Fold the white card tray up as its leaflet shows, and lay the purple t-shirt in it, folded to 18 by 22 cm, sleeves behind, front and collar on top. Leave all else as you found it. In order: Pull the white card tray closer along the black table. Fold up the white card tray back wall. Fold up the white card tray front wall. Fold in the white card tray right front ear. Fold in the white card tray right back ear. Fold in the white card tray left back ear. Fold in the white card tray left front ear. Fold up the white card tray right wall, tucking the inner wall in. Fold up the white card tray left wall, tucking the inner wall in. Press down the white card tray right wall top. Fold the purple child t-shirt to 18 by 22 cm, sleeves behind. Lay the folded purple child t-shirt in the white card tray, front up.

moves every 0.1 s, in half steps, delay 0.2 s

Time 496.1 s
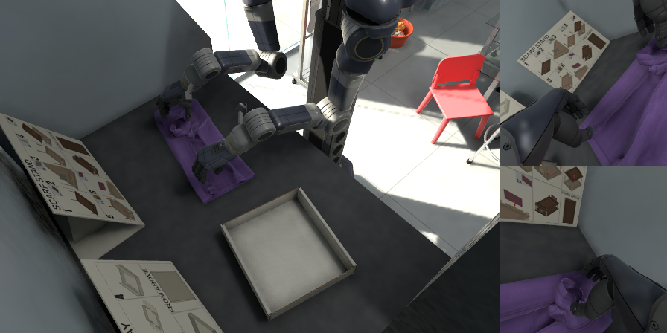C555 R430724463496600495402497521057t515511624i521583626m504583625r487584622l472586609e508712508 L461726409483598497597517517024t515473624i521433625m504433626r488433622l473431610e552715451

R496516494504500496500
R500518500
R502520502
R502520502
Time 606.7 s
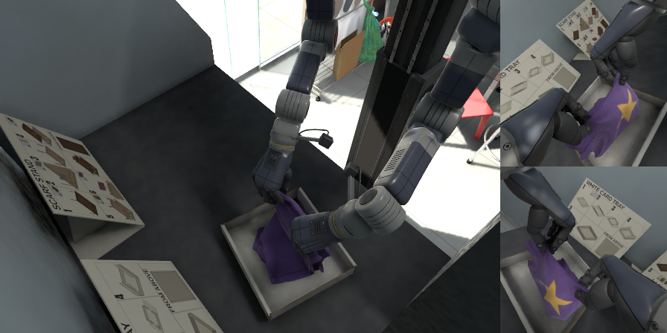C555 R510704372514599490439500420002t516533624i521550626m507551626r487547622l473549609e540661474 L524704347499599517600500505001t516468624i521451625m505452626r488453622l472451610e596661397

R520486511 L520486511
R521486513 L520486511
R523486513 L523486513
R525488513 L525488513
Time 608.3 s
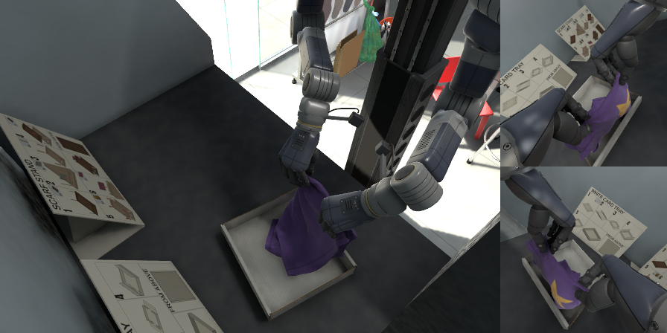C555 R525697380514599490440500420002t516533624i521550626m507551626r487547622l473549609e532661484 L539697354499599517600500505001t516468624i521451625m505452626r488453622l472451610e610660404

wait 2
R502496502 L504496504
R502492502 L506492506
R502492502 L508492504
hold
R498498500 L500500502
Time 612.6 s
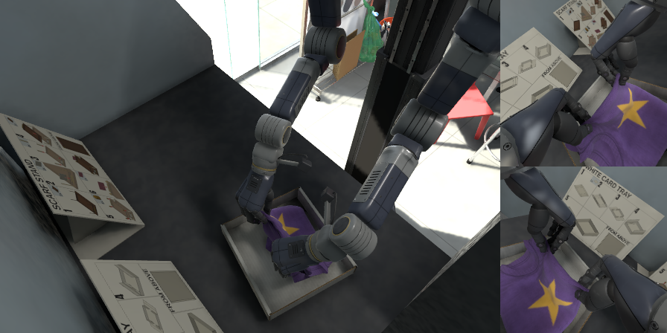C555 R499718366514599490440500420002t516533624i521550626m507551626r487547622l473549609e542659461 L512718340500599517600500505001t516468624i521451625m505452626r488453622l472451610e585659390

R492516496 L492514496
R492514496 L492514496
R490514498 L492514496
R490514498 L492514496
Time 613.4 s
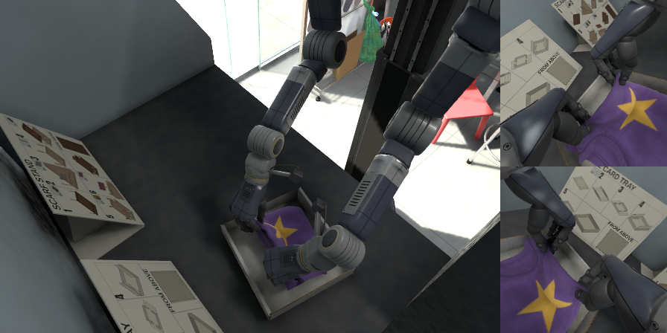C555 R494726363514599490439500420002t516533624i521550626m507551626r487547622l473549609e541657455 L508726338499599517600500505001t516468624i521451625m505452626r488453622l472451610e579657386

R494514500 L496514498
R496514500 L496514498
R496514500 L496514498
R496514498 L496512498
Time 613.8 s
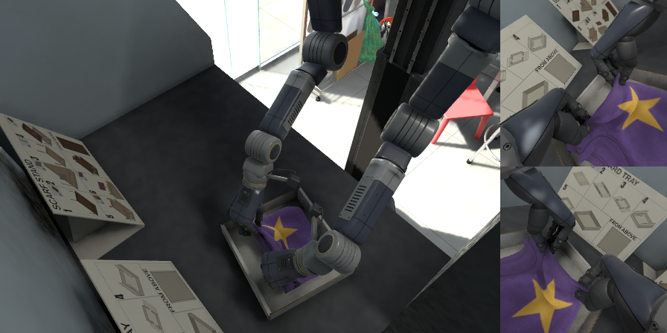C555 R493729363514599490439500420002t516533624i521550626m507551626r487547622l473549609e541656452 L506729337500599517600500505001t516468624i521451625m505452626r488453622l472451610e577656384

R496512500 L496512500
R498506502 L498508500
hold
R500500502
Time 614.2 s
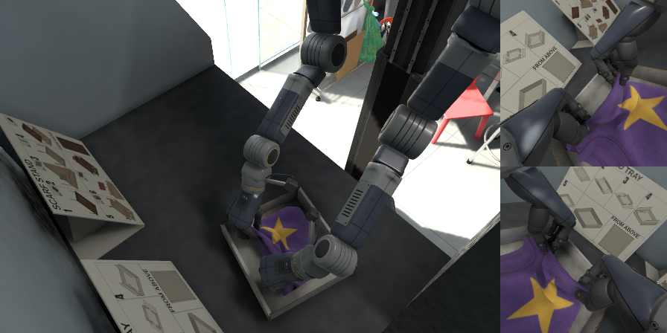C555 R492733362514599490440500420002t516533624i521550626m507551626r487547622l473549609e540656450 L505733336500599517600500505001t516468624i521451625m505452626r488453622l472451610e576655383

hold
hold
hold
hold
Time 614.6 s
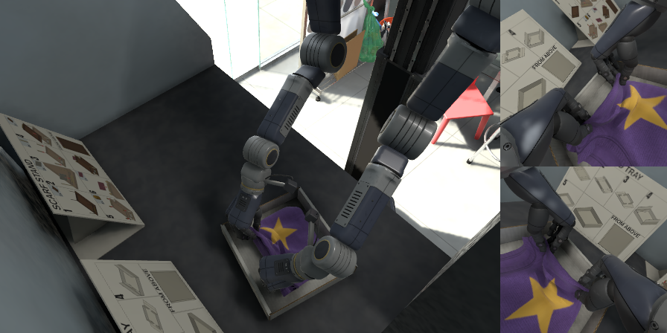C555 R491733362514599490439500420002t516533624i521550626m507551626r487547622l473549609e539655450 L505733336499599517600500505001t516468624i521451625m505452626r488453622l472451610e575655382

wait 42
R498500500 L498500500
R494502500 L494502498
R494502498 L494502498
R494504498 L494504498
R494504498 L494504498
R494504498 L496504498
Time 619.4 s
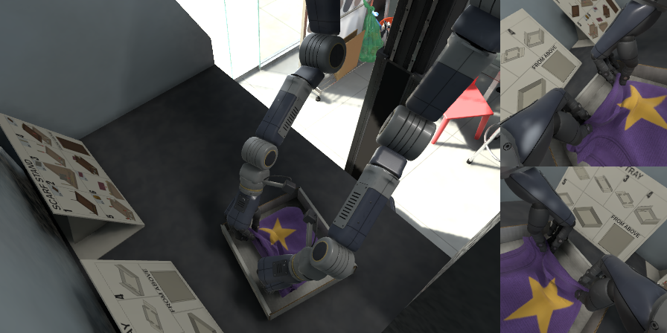C555 R490734361514599490439500420002t516533624i521550626m507551626r487547622l473549609e539655448 L504734336500599517600500505001t516468624i521451625m505452626r488453622l472451610e574654381

R496506500 L496504500
R498506502 L498506500
R498508502 L498508500
R498508500 L498508500
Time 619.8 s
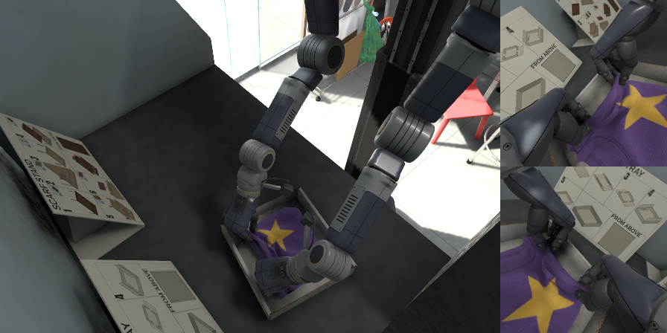C555 R489735361514599490439500420002t516533624i521550626m507551626r487547622l473549609e537654447 L503735335500599517600500505001t516468624i521451625m505452626r488453622l472451610e572653379

R500506502
L502500502
hold
hold
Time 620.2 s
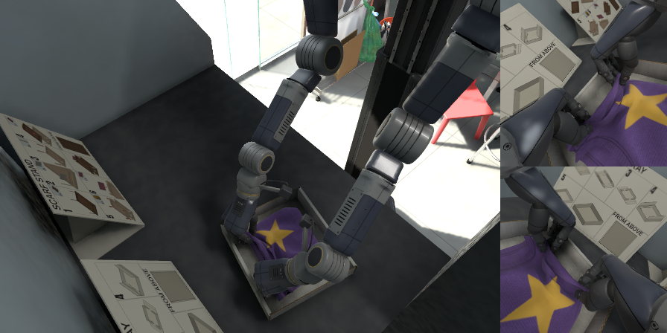C555 R488737360514599490439500420002t516533624i521550626m507551626r487547622l473549609e536654445 L502737334500599517600500505001t516468624i521451625m505452626r488453622l472451610e571652378

Lt500483494i497521489
Lt494514501
Li497521489
Lt496508500
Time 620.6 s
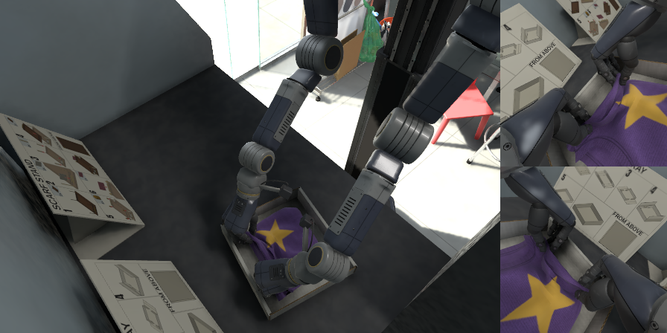C555 R489737360514599490439500420002t516533624i521550626m507551626r487547622l473549609e536654446 L502737335499599517600500505002t515470624i521452625m505453626r488453622l472451610e571652378

Lt498499499
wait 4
Rt496495500i497478489
Rt494485501
Ri497479489
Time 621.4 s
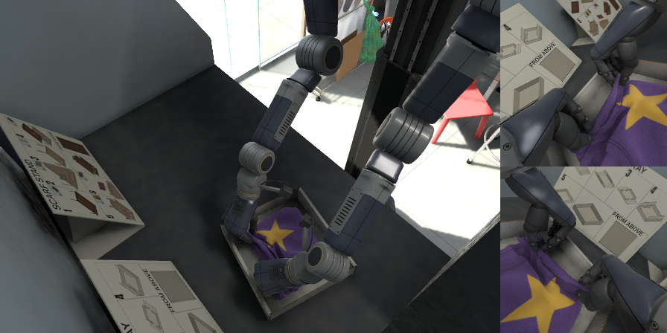C555 R489737360514599490439500420002t516533624i521550626m507551626r487547622l473549609e536654446 L502737335499599517600500505002t511483625i519468617m505463620r488453622l472451610e571652378

Rt496497499
Rt498503499
hold
hold
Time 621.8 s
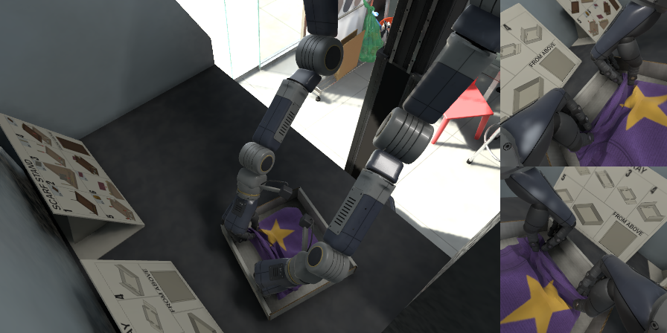C555 R489737360514599490439500421005t512516625i519534618m505538619r487547622l473549609e536654446 L502737335499599517600500505002t512483625i519468617m505463620r488453622l472451610e571652378

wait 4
R500496504 L502496500
R500488502 L502488500
R498480502 L500480500
R498478504 L500476500
R498476504 L500476500
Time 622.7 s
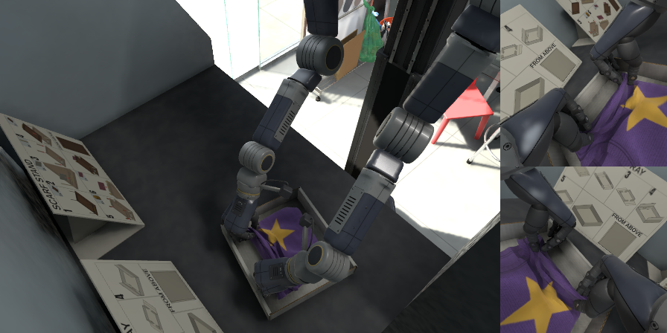C555 R489735360514599490439500421005t512516625i519534618m505538619r487547622l473549609e537654446 L502735335499599517600500505002t511483625i519468617m505463620r488453622l472451610e572653378

R500476502 L500476500e494500508
R500476502 L500476500
R500478502 L500476502
R500478502 L502478502
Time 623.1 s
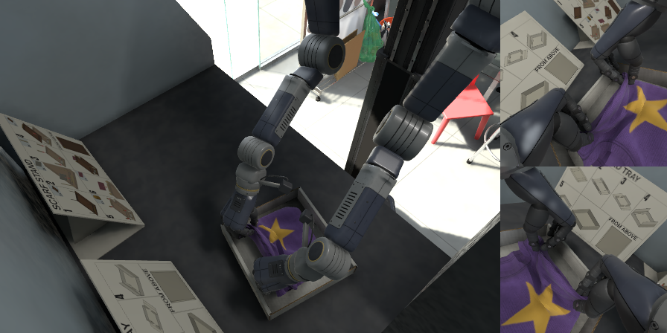C555 R488731360514599490439500420005t512516625i519534618m505538619r487547622l473549609e538655447 L502731334499599517600500505001t511483625i519469616m505463620r488453622l472451610e572653381

R500476502 L502478502
R502476504 L502476502
R502478504 L500476500
R500480502 L500480502
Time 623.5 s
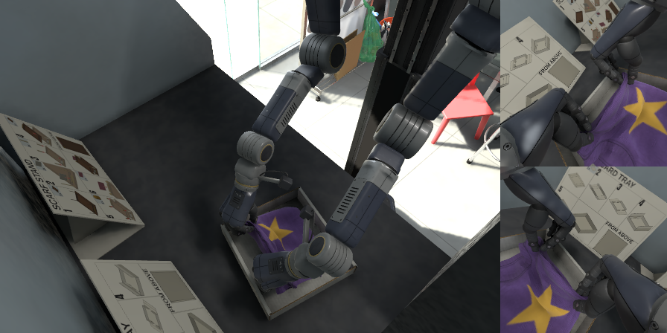C555 R488726360514599490439500421005t511516625i519534618m505538619r487547622l473549609e539655449 L502726334499599517600500505001t511483625i519469616m505463620r488453622l472451610e573654383

R500486502 L502488502
L502494502
hold
hold
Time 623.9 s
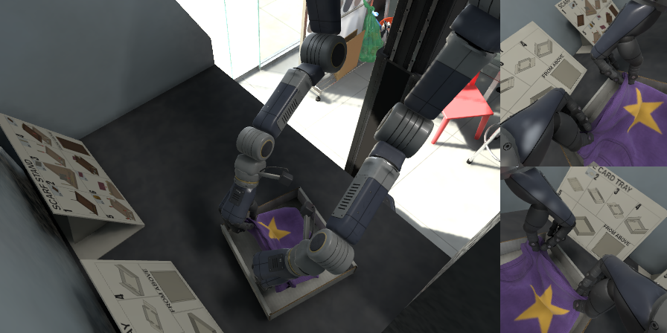C555 R488722360514599490439500420005t511516625i519534618m505538619r487547622l473549609e540655450 L502722334499599517600500505001t511483625i519469616m505463620r488453622l472451610e574655383

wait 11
R498506500496500504500 L498506500498500506500
R496514498494500510500 L496512500494500510500
R496516496494498510500 L496516500494500510500
R496514496494498510500 L494514500494500510500
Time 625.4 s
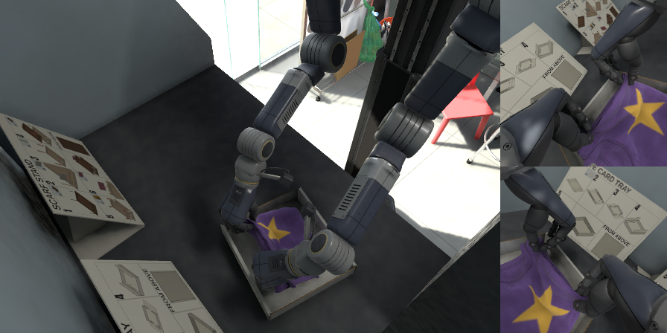C555 R488724360511599488439498421005t511516625i519534618m505538619r487547622l473549609e540656450 L501724334497599516600503505001t511483625i519469616m505463620r488453622l472451610e574655384

R494514496494500510500 L494514498494500510500
R496514496494500510500 L496514500494500510500
L498508500
R502502502498500502500 L500502502498500502500
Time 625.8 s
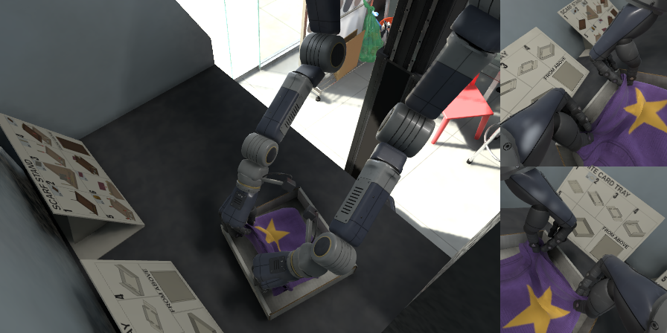C555 R486727358504599485440490420004t511516625i519533618m505538619r487547622l473549609e539656450 L500727334489599512599510505001t511483625i519469616m505463620r488453622l472451610e575655384

hold
hold
R500498502
hold
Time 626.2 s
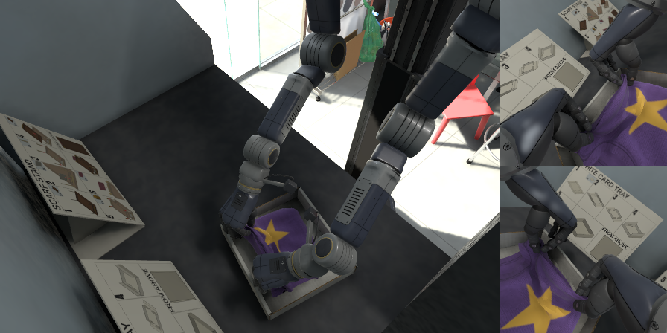C555 R486728358502599483441488421004t511516625i519533618m505538619r487547622l473549609e539656450 L499728334487599510599512505001t511483625i519469616m505463620r488453622l472451610e575655384

hold
L500496502
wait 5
Rt500508499i500498498m500502501r500502500l500501501 Lt500494500i500501500m500497501r499498500l500499500
Rt505514500i502528508m499528506r499520500l499517501 L502500502500502502500t505486500i502469509m499469506r500484500l499482501
Rt505507500i501553505m498542505r499526500l499527500 Lt505494500i501443506m498452505r499475500l499474500
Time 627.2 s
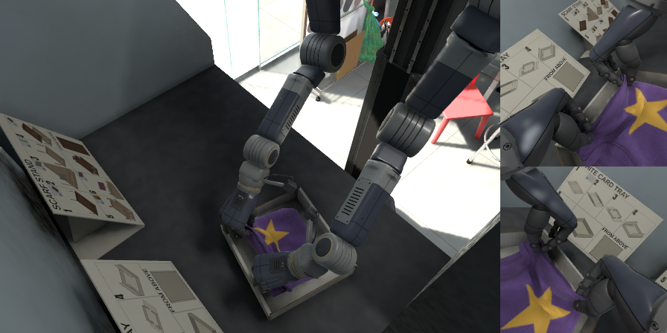C555 R486728358502599483441488421004t511516625i519533618m505538619r487547622l473549609e539656450 L499728334487599511599512505001t511483625i519469616m505463620r488453622l472451610e575655384

Rt505498500i499552501m497539502r500526500l500526500 L502500502t505505500i500448502m499464503r500473501l500477500
Rt501491500i500524499m499518500r501514500l500514500 Lt501511500i500477500m500485500r500484500l501485499
Rt499492499i501501501m501503500r501508499l501508499 Lt499509499i501500501m500499499r501491500l501491499
Rt499495500i501493503 Li501506502l501495499
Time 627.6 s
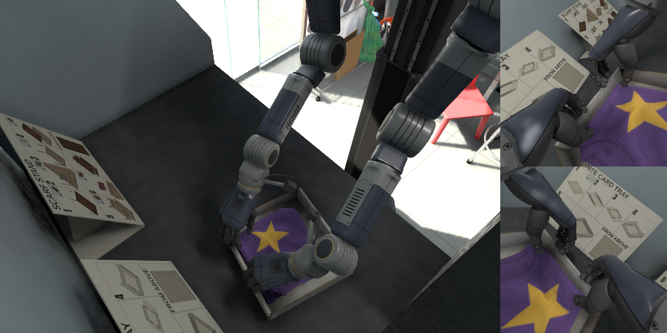C555 R486728358502599483441488421040t516523625i520580624m503577625r487572622l471574610e539656450 L499728333487599511599513504041t516477625i520420624m504421626r487429622l471427610e575655384

Rt499497500 Lt499502500i500504501m500501500
Ri500497500m500499500 Li500502500
R500498502 L500498502
R498496500 L498496500
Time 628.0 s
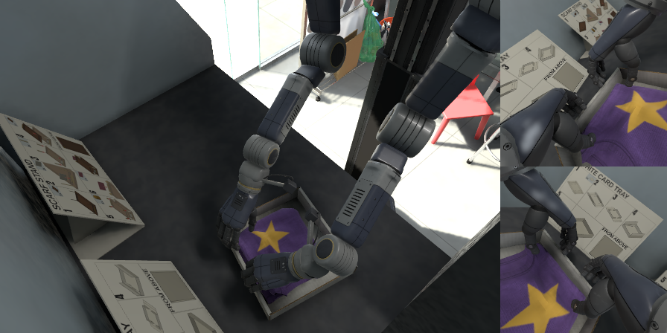C555 R486728358502599483441488421051t515515625i521581626m504580625r487580621l472582609e539656450 L499728334487599511599513504050t515485624i521420625m504420625r488420622l472418609e575655384

hold
R498496500 L498496500
R498496500 L498496500
R498496500 L498496500
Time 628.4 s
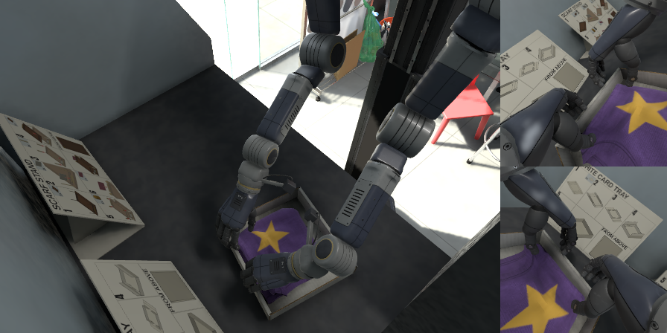C555 R485728358502599483441488421050t515514625i521579625m504580625r487580621l472582609e539656450 L499728333487599511599513504050t515486625i521421625m504420625r488420622l472418609e575655384

R498498500 L498498502
R498498500 L498498502
hold
hold
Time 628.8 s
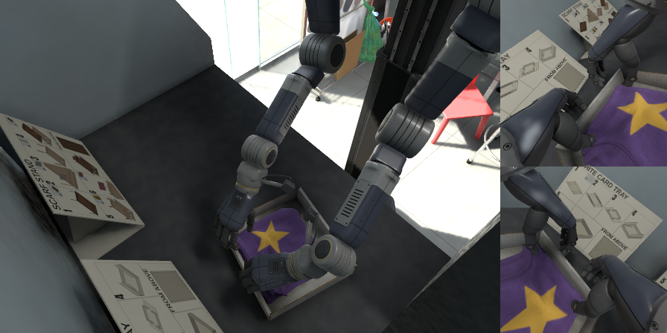C555 R485727357502599483441488421050t515514625i521579625m504580625r487580621l472582609e539655449 L498728333487599511599513504050t515486625i521421625m504420625r488420622l472418609e574655383

hold
R504476510 L510474502
R509454518 L520452503
R511448520 L526448509
R511454520e513506524 L531452515
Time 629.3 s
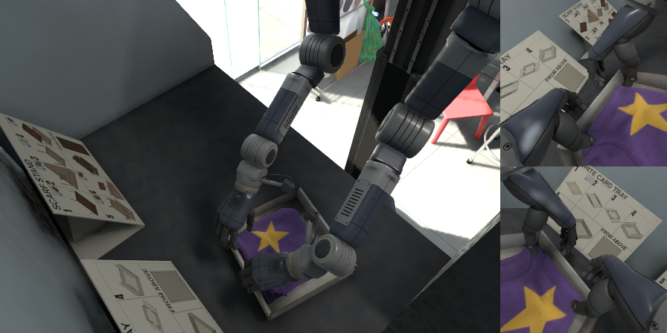C555 R485725358502599483441488421050t515514625i521579625m504580625r487580621l472582609e539656451 L499725333487599511599513504050t515486625i521421625m504420625r488420622l472418609e575655384

R511462520 L535460519500498498500
R511468520 L539468522500494494500
R509474520500500502500 L543474528502494494500
R511478522 L549476534500494494500
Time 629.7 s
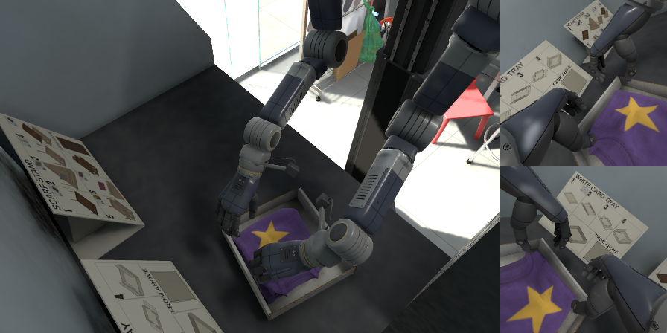C555 R487715362502599483441487421050t515514625i521579625m504580625r487580621l472582609e542658457 L505715335487599510599513505050t515486625i521421625m504420625r488420622l472418609e583658390

R511482522 L551480536500494494500
R513482522500498500500 L551480536500494494500
R513482522 L551480536500494494500
R511484522 L551482536500494494500
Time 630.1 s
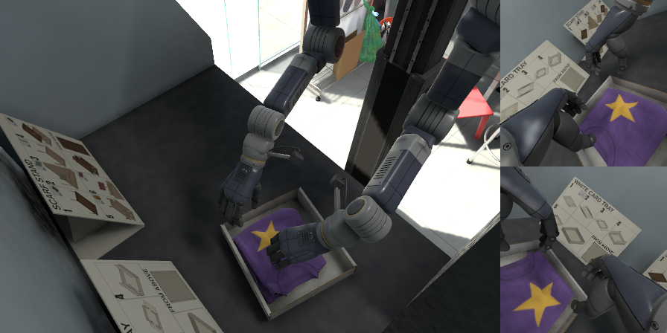C555 R489710366501599483441487421050t515514625i521579625m504580625r487580621l472582609e542659464 L516710342491599509599508510050t515486625i521421625m504420625r488420622l472418609e595661397

R511484522 L552482538502494494500
R513484522 L552482538500494494500
R513484520500498502500 L552484540500494494500
R513486522 L554486542500494494500
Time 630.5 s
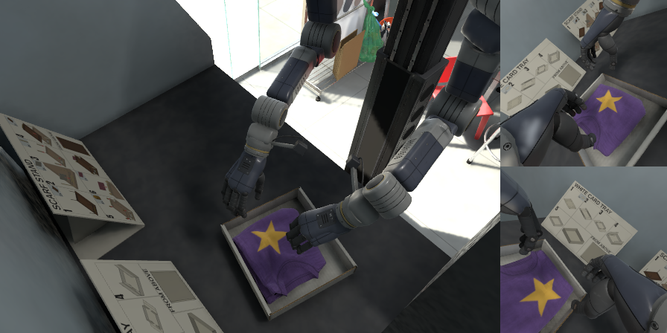C555 R491707371501599483441487420050t515514625i521579625m504580625r487580621l472582609e540660471 L528706350495599509599503515050t515486625i521421625m504420625r488420622l472418609e609660402

R515488521500498502500 L554488544498494496500
R515490519500498506500 L554492546496492498500
R517490519502496508500 L556494548496492498500
R519492519502496506500 L556494550494492498500
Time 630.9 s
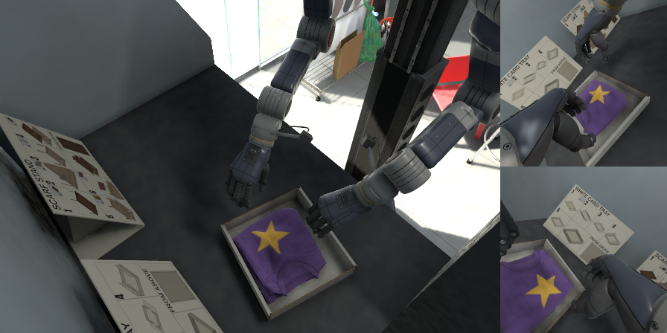C555 R494704375500599483442486419050t515514625i521579625m504580625r487580621l472582609e538661478 L539703359499600508598500520050t515486625i521421625m504420625r488420622l472418609e624656408

R519494519500496506500 L556496550494490498500
R517494519500496508500 L556498552496490498500
R517494519502498506500 L554498552496492498500
R517494517502498506500 L550496548494494498500
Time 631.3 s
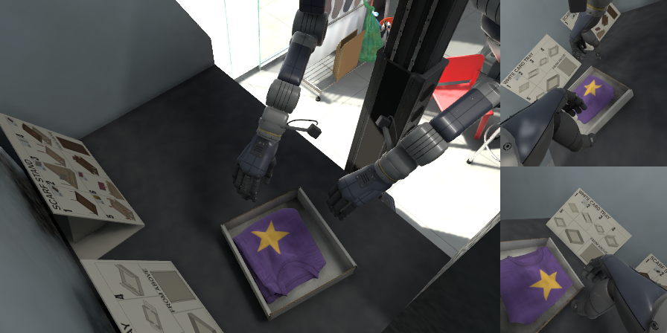C555 R498702379495599484445484418050t515514625i521579625m504580625r487580621l472582609e534661485 L552701369499600503596500527050t515486625i521421625m504420625r488420622l472418609e642646415

R510496512 L531498529496496500500
L510500510
hold
L500500500
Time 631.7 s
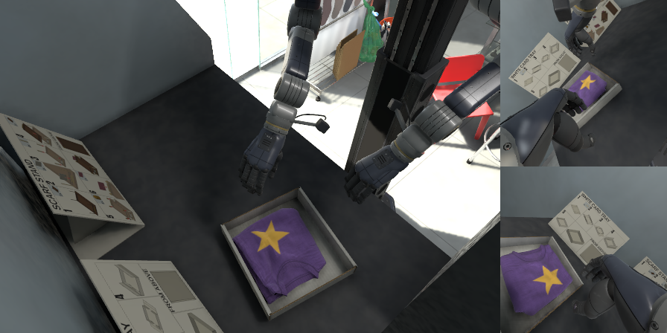C555 R500701382491598485447482417050t515514625i521579625m504580625r487580621l472582609e531660490 L562701378500600500595500532050t515486625i521421625m504420625r488420622l472418609e652634424

hold
hold
Lt504498500i500496500m500499500
Lt530482498i501484499m500488502r499496500l500499500
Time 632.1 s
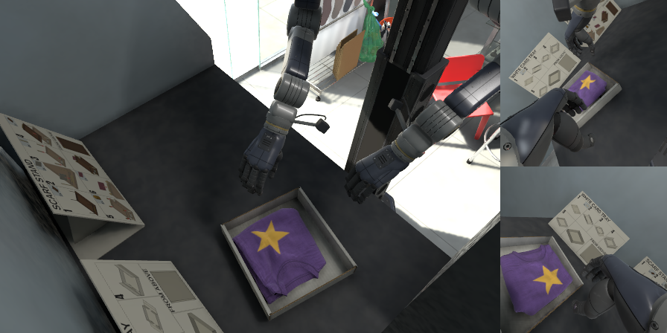C555 R500701382491598485447483417050t515514625i521579625m504580625r487580621l472582609e531660490 L562701378500600500595500531050t515486625i521421625m504420625r488420622l472418609e652634424

Lt550460486i503456488m500462499r498480500l497492498
Lt547441468i505448478m500442487r497459493l493477491
Lt517434456i504459476m501446477r496446478l491470485
Lt488447462i502482485m501468479r497465482l492474484
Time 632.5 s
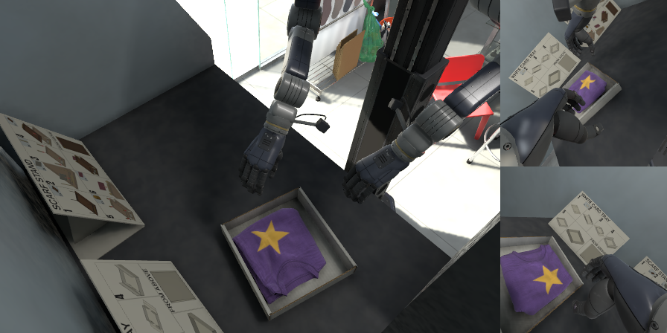C555 R501701382491598485447482417050t515514625i521579625m504580625r487580621l472582609e531660490 L562701379500600500595500531052t547468622i522399623m504403628r487412623l471416609e652634424

Lt483473482i501492491m500487488l495482485
Lt488491495m500495495r499492492
Lt495498499l499496495
R495498518 L496502502502500494500
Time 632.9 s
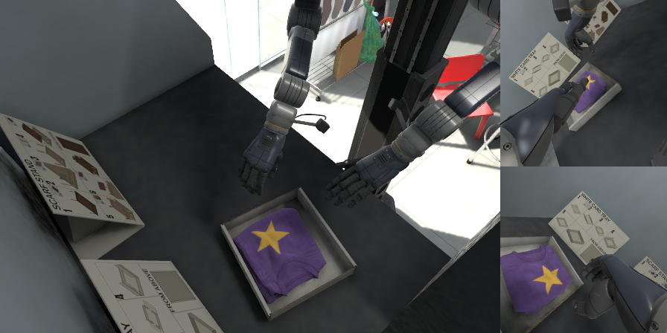C555 R500701382491598485447482417050t515514625i521579625m504580625r487580621l472582609e531660490 L562701378500600500595500531029t561399575i526359599m505349604r483362604l461382590e652634424

R482496549502502500500e468488547 L488506504505498484500
R475494571502504500500 L482506505509498478500
R471494577500506498500 L480506505509500474500
R471496577500506498500 L480506505509500474500
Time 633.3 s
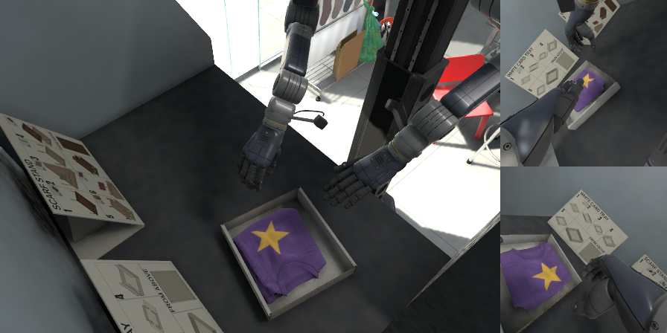C555 R499701387491599486447483417050t515514625i521579625m504580625r488580621l472582609e527659495 L561702379506600502595494532029t555396574i526357597m504347602r482356598l460378586e648638425

R475496575502504500500 L482508503509498476500
R477494573502504500500e479460567 L482508503509498476500
R477494573502504500500e483456565 L482508503509500476500
R475494575502506498500e488454563 L482508503509500476500
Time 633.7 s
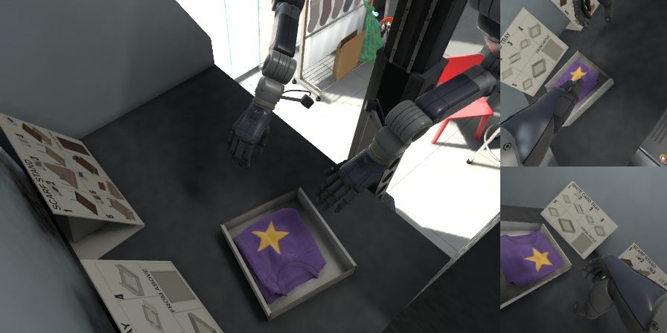C555 R492700404491599487444484419050t515514625i521579625m504580625r488580621l472582609e521652511 L557703380525596509591473531029t555396574i526357597m504347602r482356598l460378585e636649419

R475494575e494454560 L484508505509498476500
R475496573500504500500e498450558 L482508505509498476500
R475496573502506500500 L482508505509500474500
R475494573502506500500 L484510503509500476500
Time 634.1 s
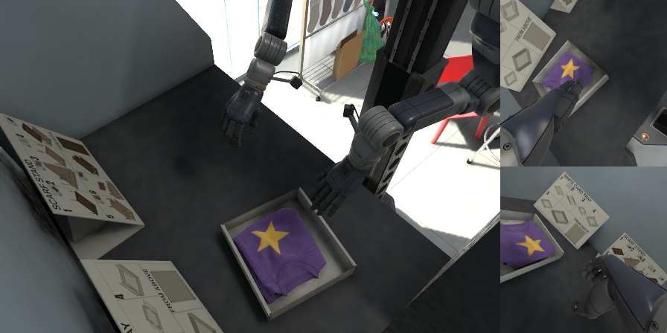C555 R487698421491599488441485421050t515514625i521579625m504580625r488580621l472582609e518642525 L554705381543589516584454530029t555396574i526357596m504347602r482356598l460378585e624656410

R473494575502504500500 L484510503507500476500
R482494557 L484510505507500476500
R493496526500502500500 L484510505509498476500
L484510503509498476500
